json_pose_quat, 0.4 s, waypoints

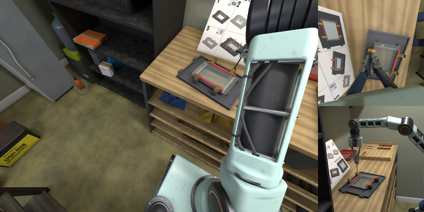R 607 97 1031, 0 0 -100, -98 -21 0, 4. Base. Head 30 58. Camera -21 170 1392, 46 27 -85, 51 -86 0
{"arm": {"position": [0.607, 0.097, 1.031], "rotation": [0.001, 0.778, -0.629, 0.000], "gripper": 0.004}, "base": [0.000, 0.000, 0.000], "head": [0.530, 1.014]}

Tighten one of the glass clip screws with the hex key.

{"arm": {"position": [0.607, 0.096, 1.031], "rotation": [-0.002, 0.971, -0.239, -0.004], "gripper": 0.000}}
